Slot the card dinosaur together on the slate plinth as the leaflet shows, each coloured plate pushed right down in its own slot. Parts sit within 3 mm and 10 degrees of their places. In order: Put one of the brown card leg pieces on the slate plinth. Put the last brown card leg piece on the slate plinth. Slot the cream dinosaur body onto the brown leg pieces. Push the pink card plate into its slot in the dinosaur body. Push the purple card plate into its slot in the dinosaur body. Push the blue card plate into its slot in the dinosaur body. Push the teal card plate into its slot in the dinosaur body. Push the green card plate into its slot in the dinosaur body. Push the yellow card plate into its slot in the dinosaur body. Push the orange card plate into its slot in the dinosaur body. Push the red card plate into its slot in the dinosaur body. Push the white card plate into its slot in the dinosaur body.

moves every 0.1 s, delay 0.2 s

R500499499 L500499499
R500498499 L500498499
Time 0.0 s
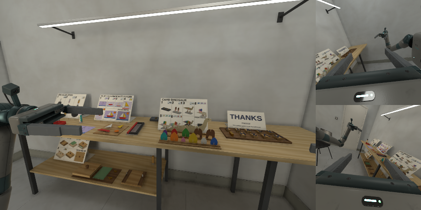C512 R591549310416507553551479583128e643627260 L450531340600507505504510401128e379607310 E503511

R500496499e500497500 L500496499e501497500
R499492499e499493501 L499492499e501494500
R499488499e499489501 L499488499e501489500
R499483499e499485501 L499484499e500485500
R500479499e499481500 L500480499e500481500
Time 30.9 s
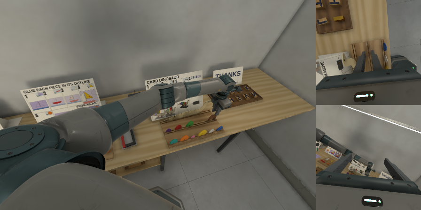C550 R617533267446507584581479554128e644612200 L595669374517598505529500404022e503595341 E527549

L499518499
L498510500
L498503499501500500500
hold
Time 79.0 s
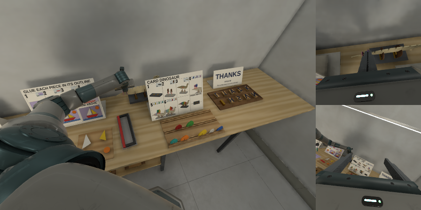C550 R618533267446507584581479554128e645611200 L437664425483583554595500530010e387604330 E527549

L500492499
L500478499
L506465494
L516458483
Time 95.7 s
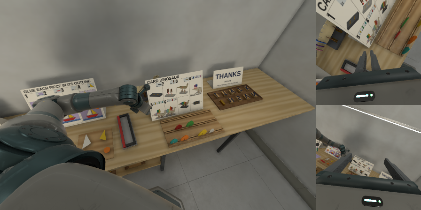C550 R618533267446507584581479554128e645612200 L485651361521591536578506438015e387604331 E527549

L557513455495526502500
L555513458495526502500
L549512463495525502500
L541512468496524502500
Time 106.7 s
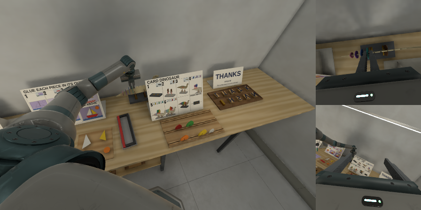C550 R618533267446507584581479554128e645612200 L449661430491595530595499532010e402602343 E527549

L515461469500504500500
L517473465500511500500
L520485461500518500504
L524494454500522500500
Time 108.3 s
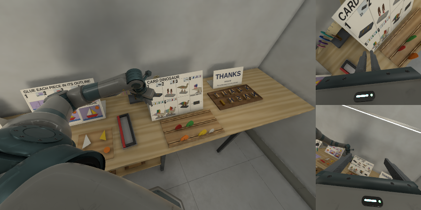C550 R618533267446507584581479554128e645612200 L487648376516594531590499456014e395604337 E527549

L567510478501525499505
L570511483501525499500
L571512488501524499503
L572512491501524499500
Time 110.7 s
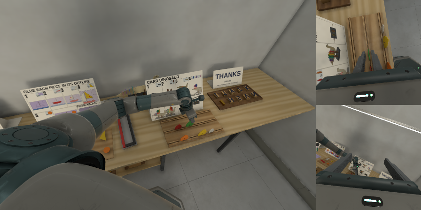C550 R617533267446507584581479554128e644611200 L555673362536593510528500404022e446619344 E527549

hold
hold
hold
L498500499
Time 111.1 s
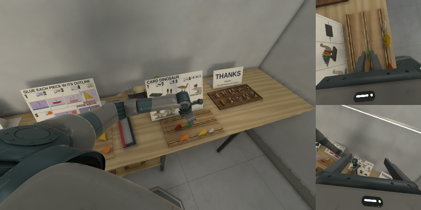C550 R617533267446507584581479554128e644611200 L555678362536593511528500404022e446621342 E527549

L498500499500500500478
hold
L499499500
hold
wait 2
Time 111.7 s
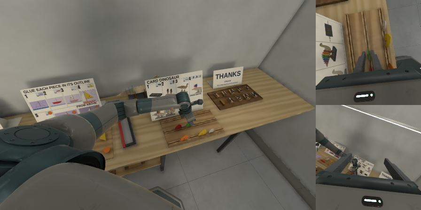C550 R617533267446507584581479554128e644611200 L555679362536593511528500404022e446622342 E527549

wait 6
L498499500
hold
hold
L497486500
L495472501
L482459504500499500500
L468456507500497500500
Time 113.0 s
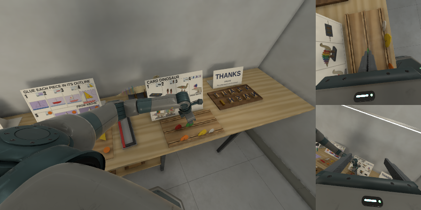C550 R617533267446507584581479554128e644611200 L554678362536593511528500404002e446621342 E527549

L461464508500491500500
L461474509500484500500
L456480510500479500500
L448482513500476500500
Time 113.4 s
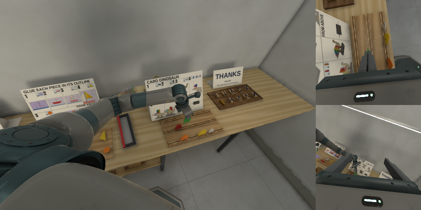C550 R617533267446507584581479554128e644612200 L547665364536592512532500405002e439617345 E527549

L439480515500475500500
L433479517500475500500
L430479517499475500500
L429479517499475500500
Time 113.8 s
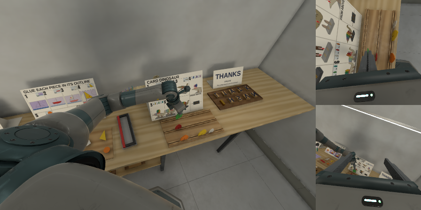C550 R618533267446507584581479554128e644612200 L532659368532592521554500416002e427615344 E527549

L429480517500475500500
L430479517500475501500
L432480517500475501500
L436481519500475501500
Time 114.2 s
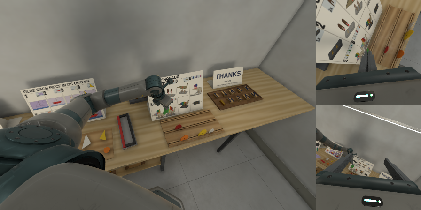C550 R618533267446507584581479554128e645612200 L510653374526592528575499434002e411611341 E527549

L440483520500475500500
L444484522500475500500
L448485524500475500500
L451486528500475501500
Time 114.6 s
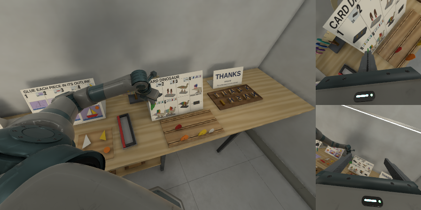C550 R618533267446507584581479554128e645612200 L489647380517592534590500457002e398605338 E527549

L452487536500476501500
L452487545500478501500
L457489554500479500500
L464491561501480500500
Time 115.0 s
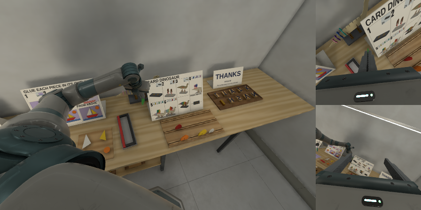C550 R618533267446507584581479554128e645612200 L473642388507593537599500483002e391600336 E527549

L473495566501479500500
L480498567501479500500
L484500563501478501500
L488503555501479501500
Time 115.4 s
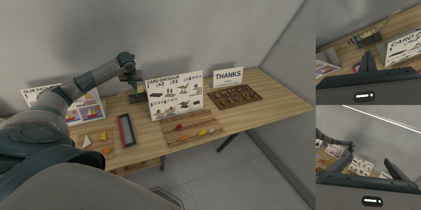C550 R618533267446507584581479554128e645612200 L461640407498593537600499506002e392597339 E527549

L490507546501485501500
L493512538
L495514526
L498514514
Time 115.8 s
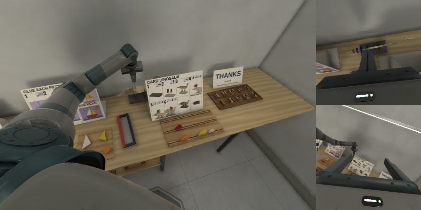C550 R618533267446507584581479554128e645611200 L456641426489593535596500529002e402597345 E527549

L499510505
L500505500501500500500
hold
hold
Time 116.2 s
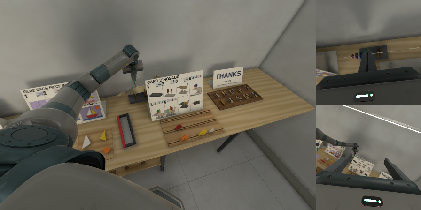C550 R618533267446507584581479554128e645611200 L455645432488593535595500531002e406598347 E527549

hold
hold
hold
L500499499
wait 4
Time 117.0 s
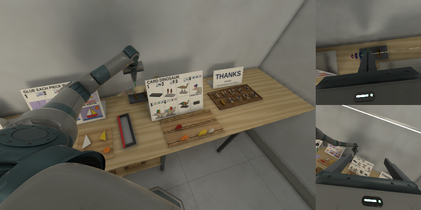C550 R618533267446507584581479554128e645612200 L455646432488593536595500532002e406598347 E527549

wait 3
L500501499
L501502499
L501505499
L500507499
L499510499
L499511499
L499512499
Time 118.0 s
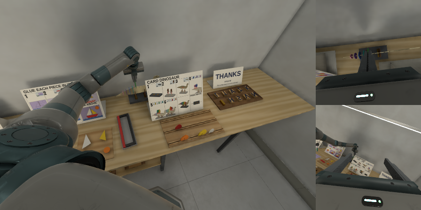C550 R618533267446507584581479554128e645612200 L455647432488593536595500532002e406599346 E527549

L500513499
L500513499
L500513499
L499513499
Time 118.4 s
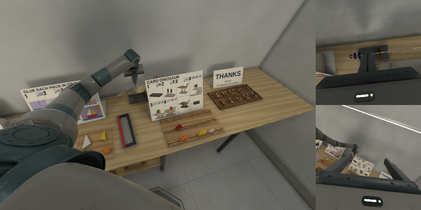C550 R618533267446507584581479554128e645612200 L455651433488593536595500532002e407600346 E527549

L499513499
L499513499
L499513499
L500511499
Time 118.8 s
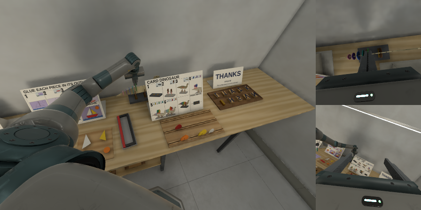C550 R618533267446507584581479554128e645612200 L455656433488593536595500532002e407602345 E527549

L500508499
L500504499
hold
L499500499500500499500
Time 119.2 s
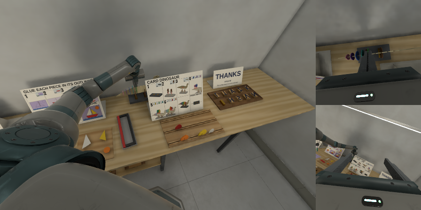C550 R618533267446507584581479554128e645612200 L455660432488593536595500532002e407604344 E527549

hold
hold
hold
L500500499500500500515
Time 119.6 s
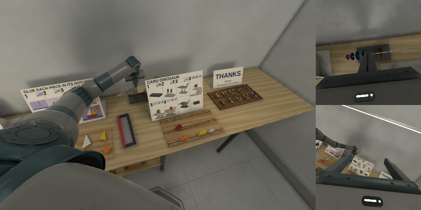C550 R618533267446507584581479554128e645612200 L455660433488593536595500532002e407604344 E527549

L500500499500500500508
hold
hold
L499496499
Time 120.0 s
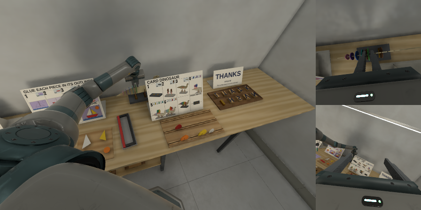C550 R618533267446507584581479554128e645612200 L455660432488593536595500532016e407604344 E527549

L499485499
L500471497
L503461485500501500500
L507459469500503500504
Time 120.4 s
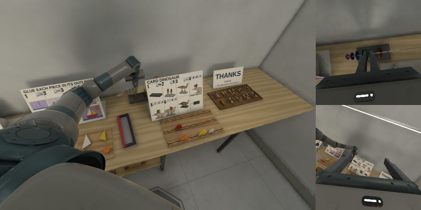C550 R618533267446507584581479554128e645611200 L455659432488593536595500532010e407603344 E527549

L510468454499509501500
L513480445498516501500
L515491438498520501500
L518497432497520501500
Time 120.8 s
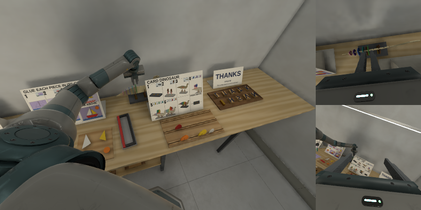C550 R618533267446507584581479554128e645611200 L457647425490592537596500528014e402600344 E527549

L523501429497519501500
L528502429497519501500
L535503432497518501500
L541504436497518501500
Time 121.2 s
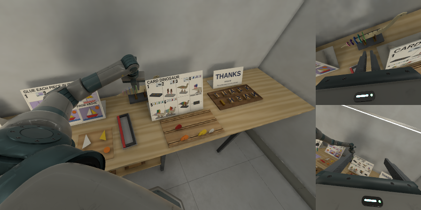C550 R618533267446507584581479554128e645612200 L463645405496593537600501508014e394600339 E527549

L547505444497519500500
L549506451497521501500
L553506458497523501500
L556507462497524501500
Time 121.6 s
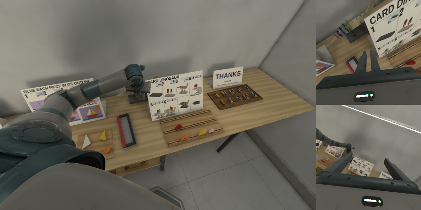C550 R618533267446507584581479554128e645612200 L476646385502594535599503487014e395603338 E527549

L561507466498525501500
L564507469498525501504
L568508471498524501500
L570508473497523500500e556505517
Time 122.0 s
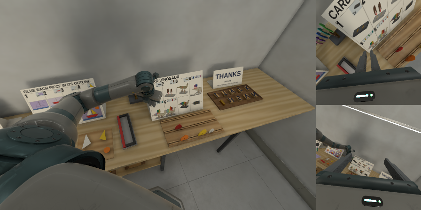C550 R618533267446507584581479554128e645611200 L493648373509595531593503462014e406609341 E527549

L571508474497523500500e556498519
L570508475498523500500e557496516
L570508475498523501500
L570508475498523501503
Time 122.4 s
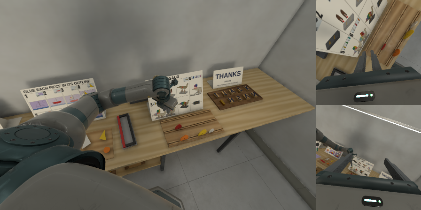C550 R618533267446507584581479554128e645611200 L516651364515596525579503439018e424611346 E527549

L571508475498523500500
L570508475498523500496
L566508476498523500500
L562508477498523500500
